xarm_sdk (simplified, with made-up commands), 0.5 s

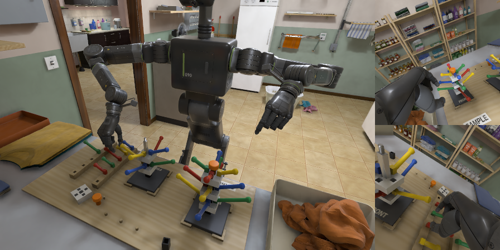R 432 -213 116, -1 18 -98, 100 3 0, 16, tips 15 25 124, 15 68 126, 6 43 74, -10 40 66, -21 39 59. L 355 332 312, 24 -34 -91, -97 0 -26, 18, tips 15 -24 124, 16 -70 125, 6 -44 74, -10 -40 66, -22 -39 60. Base. Camera 957 341 644, -79 -34 -50, -41 91 2
right.set_servo_cartesian([431.6, -213.1, 116.5, -179.7, -10.3, 91.7])
right.set_gripper_position(139)
right.move_thumb(14.8, 25.1, 124.0)
right.move_index(15.1, 68.5, 125.6)
right.move_middle(5.8, 43.1, 73.8)
right.move_ring(-10.3, 39.8, 66.0)
right.move_little(-21.4, 38.6, 59.3)
left.set_servo_cartesian([354.8, 331.9, 312.2, -164.1, -19.2, -95.7])
left.set_gripper_position(160)
left.move_thumb(15.1, -23.8, 124.0)
left.move_index(15.6, -69.9, 125.3)
left.move_middle(6.0, -43.8, 74.0)
left.move_ring(-9.7, -40.4, 65.9)
left.move_little(-21.6, -39.1, 59.9)
base.move(0.0, 0.0, 0.0)

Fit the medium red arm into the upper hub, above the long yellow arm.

right.set_servo_cartesian([423.7, -219.6, 72.8, -179.9, -10.3, 87.0])
right.set_gripper_position(140)
right.move_thumb(14.9, 25.2, 124.0)
right.move_index(14.9, 68.0, 125.5)
right.move_middle(5.7, 43.2, 74.1)
right.move_ring(-10.4, 39.8, 66.0)
right.move_little(-21.1, 38.6, 59.4)
left.set_servo_cartesian([354.8, 331.7, 312.1, -164.1, -19.2, -95.7])
left.set_gripper_position(156)
left.move_thumb(15.1, -23.9, 124.0)
left.move_index(15.5, -69.5, 125.2)
left.move_middle(5.9, -43.9, 74.3)
left.move_ring(-9.7, -40.5, 65.9)
left.move_little(-21.1, -39.1, 59.3)
base.move(-0.1, 0.0, 0.0)
